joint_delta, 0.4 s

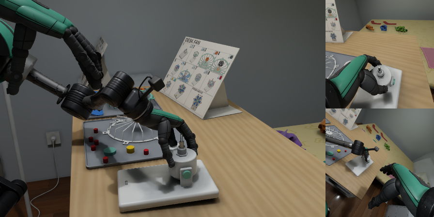R joints 109 68 -54 127 -84 91 -143, 420 -178 321, -1 1 -100, 91 42 0, 96, tips 15 -12 123, 21 106 124, 4 106 125, -13 107 122, -28 104 102. L joints 63 15 -52 98 9 -98 110, 625 16 87, 35 -37 -86, -64 -77 7, 62, tips 13 -8 125, 24 -84 126, 6 -86 125, -10 -43 56, -22 -42 50. Torso joints 160. Base. Camera 600 -621 442, -3 94 -34, 100 3 -1

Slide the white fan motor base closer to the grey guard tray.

R500501500502500500501500t500500500i500500500r500500500 L449542492650489403547485t507466494i499518498m500519496r500500500l500500500 B500500500
